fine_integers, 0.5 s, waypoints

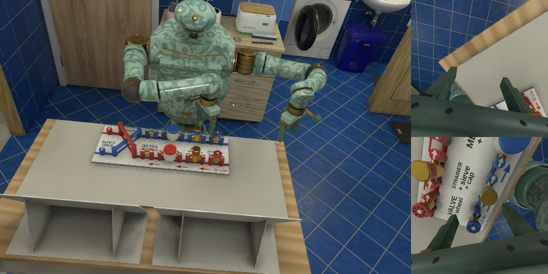R 371 86 134, -1 1 -100, -82 -58 0, 79. L 422 416 173, 0 1 -100, 71 -71 0, 79. Base. Camera 1419 24 1045, -73 5 -68, -3 99 11
37078,8600,13408,-27826,14442,193,7939,42177,41576,17292,-28960,-12024,-25,7933,0,0,0

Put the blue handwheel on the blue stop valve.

39465,-10997,15800,-27882,14476,72,7939,42173,41584,17281,-28950,-12021,-28,7934,-6,14,-1
